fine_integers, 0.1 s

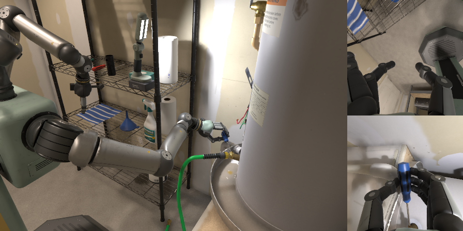R 783 -482 686, 54 -72 -44, 30 -33 90, 18, tips 0 -19 144, 23 16 146, 0 17 146, -23 17 146. L 382 107 866, 1 32 -95, -55 -79 -27, 45, tips 0 33 145, 23 -103 129, 0 -30 146, -23 -101 131. Camera -194 -815 1355, 73 49 -48, 55 -83 0
78319,-48210,68555,19301,6915,3792,1804,0,-1880,14394,2303,1641,14609,0,1694,14641,-2303,1739,14623,38219,10680,86598,-27086,8134,1135,4495,0,3258,14455,2303,-10259,12913,0,-3007,14623,-2303,-10105,13062

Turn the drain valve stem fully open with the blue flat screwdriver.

78151,-48140,68541,17697,6539,4262,311,0,990,12910,2303,107,14005,0,66,14021,-2303,60,13968,38203,10658,86613,-27081,8144,1137,4540,0,3271,14456,2303,-10222,12983,0,-2993,14612,-2303,-10359,12814
